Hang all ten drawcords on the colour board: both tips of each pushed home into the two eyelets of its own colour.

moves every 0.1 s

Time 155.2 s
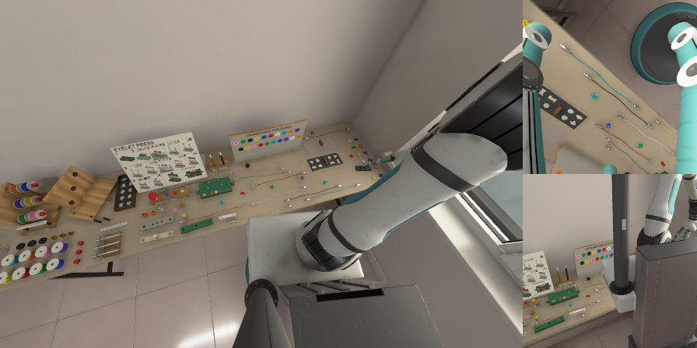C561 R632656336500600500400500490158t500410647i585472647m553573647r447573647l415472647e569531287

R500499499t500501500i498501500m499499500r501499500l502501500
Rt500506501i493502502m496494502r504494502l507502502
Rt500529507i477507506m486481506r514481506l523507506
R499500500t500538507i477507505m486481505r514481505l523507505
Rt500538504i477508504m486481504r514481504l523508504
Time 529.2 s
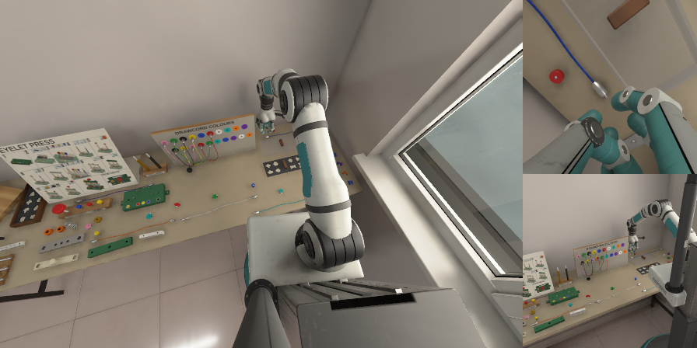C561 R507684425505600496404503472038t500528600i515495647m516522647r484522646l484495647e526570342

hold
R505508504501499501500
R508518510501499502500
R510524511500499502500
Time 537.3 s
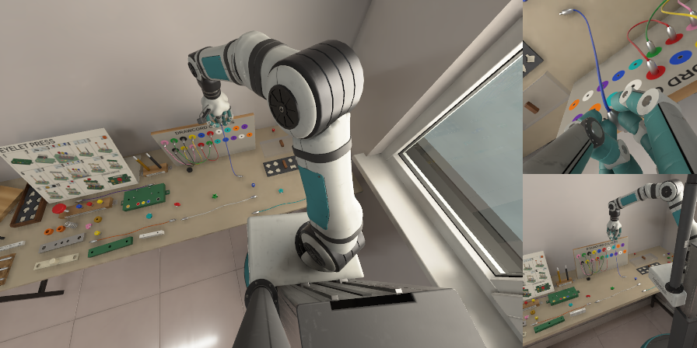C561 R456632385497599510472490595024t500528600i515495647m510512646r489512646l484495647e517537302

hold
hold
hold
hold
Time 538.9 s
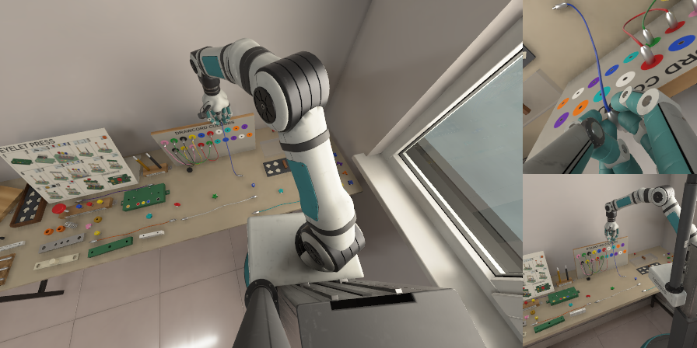C561 R454638394499600504472496596024t500528600i515495647m510512646r489512646l484495647e512545313

Rm506508500r494508500
hold
Rm506508499r494508499
R501499499m506508500r494508500
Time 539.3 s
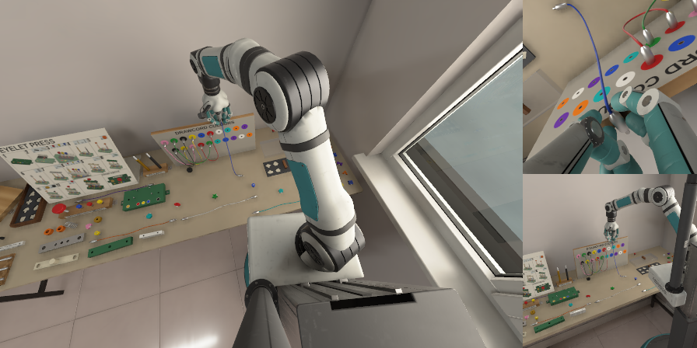C561 R454638394499600504472496596036t500528600i515495647m516520645r484519645l484495647e512545313

Rm502503501r498504501
Rm500501501r501501501
Rm498499501r502499501
hold
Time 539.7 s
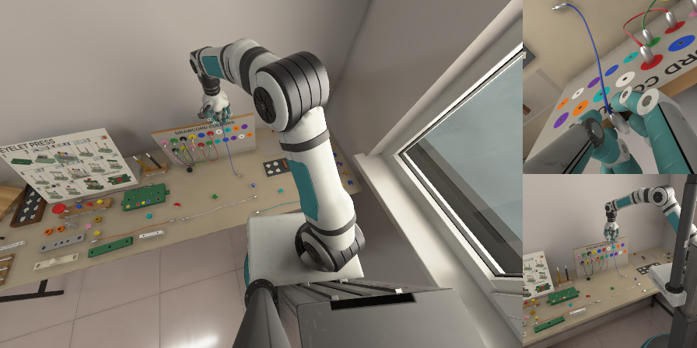C561 R454638394499600504472496596039t500528600i515495647m517522646r484522646l484495647e512545313

hold
Rm499499500r501500500
hold
R501499499501501501500
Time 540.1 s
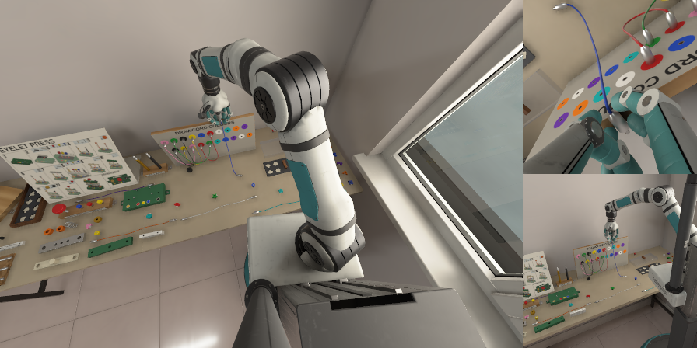C561 R454638394499600504472496596038t500528600i515495647m516521647r484522646l484495647e512545313

R501500498504501502500
R502500497507501502500
R502500497509501502500
R502501497510501503500
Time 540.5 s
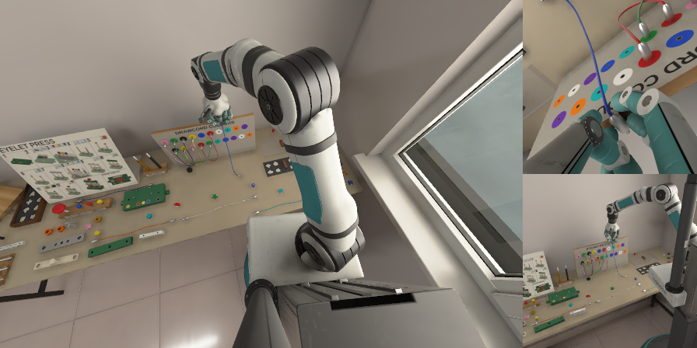C561 R454639394496599515474485595038t500528600i515495647m516521647r484522646l484495647e514541309

R501501498510501503500
R501500498509501502500
R502501498509502502500
R501500498507501502500
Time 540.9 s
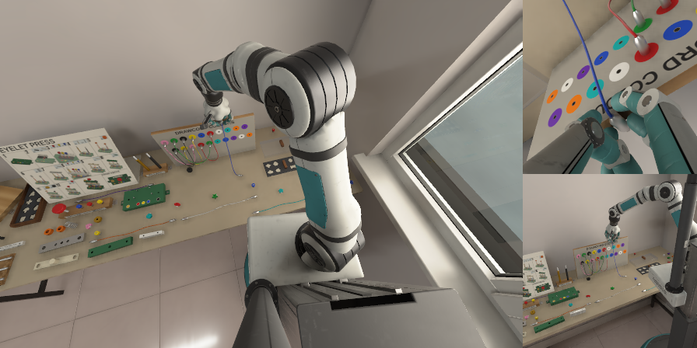C561 R454640394493596528477471593038t500528600i515495647m516521647r484522646l484495647e516538304

hold
hold
R502500500
hold
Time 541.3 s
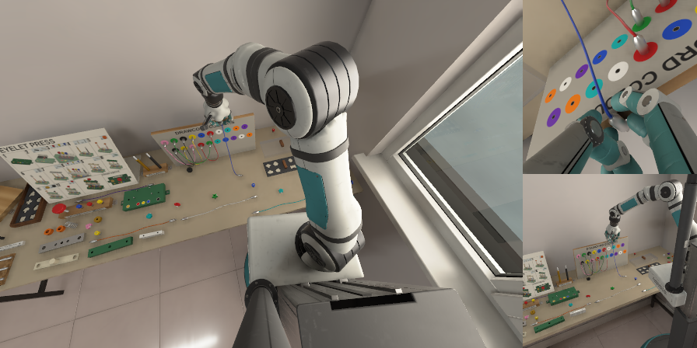C561 R454640394492595529477470592038t500528600i515495647m516521647r484522646l484495647e516537303

hold
Ri491503498m496495500r504495500l510503499
Ri484505492l515505493
Ri484505491m497496500l516505491
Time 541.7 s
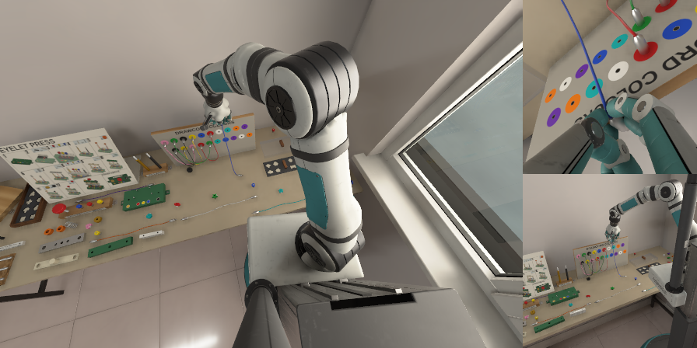C561 R454640394492595529477470592033t500528600i508498645m513518647r487518647l492498645e516537303

Ri488504492m497496499r502497500l511504492
Ri482505486m496494498r502496499l518504487
Rm495493498r504495499l519503487
Ri482504487m494493498r504493498l520501487
